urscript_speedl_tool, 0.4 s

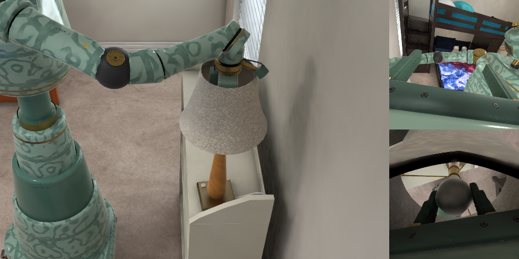R 111 954 1071, 0 100 0, -5 0 -100, 55. L -88 466 1426, -28 7 -96, -96 -2 28, 110. Camera 1339, 2 70 71, 100 -3 0

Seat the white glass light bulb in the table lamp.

speedl(in_tool([0.000, 0.002, 0.001, 0.01, 0.01, 2.02]), a=5) # right
rq_move(141) # right
speedl(in_tool([0.000, 0.000, 0.000, 0.00, 0.00, 0.00]), a=5) # left
rq_move(0) # left
